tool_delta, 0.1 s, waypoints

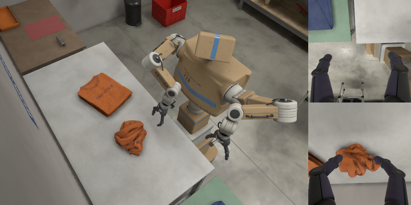R 52 1393 851, -31 95 -10, 38 3 -92, 73, tips 0 -48 146, 0 42 147. L 368 1198 562, 0 100 0, -60 0 80, 126, tips 0 75 146, 0 -74 147. Base. Camera 1558, 2 82 58, 100 -3 0

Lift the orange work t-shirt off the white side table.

R497497528501494503516t500494500i500510500 L500499499500500500500 B500501500
